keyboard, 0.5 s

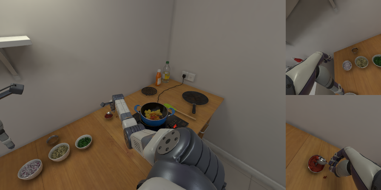R -244 634 739, -7 99 8, -48 -10 87, 2, tips 15 39 125, 24 55 125, 6 55 126, -11 43 57, -22 41 52. L -468 331 244, 0 100 0, 89 0 -45, 96, tips 15 12 123, 21 -106 124, 4 -106 125, -13 -107 122, -28 -104 102. Base. Head -63 33. Camera 1498, 0 55 84, 100 0 0

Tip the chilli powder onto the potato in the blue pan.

R> x2
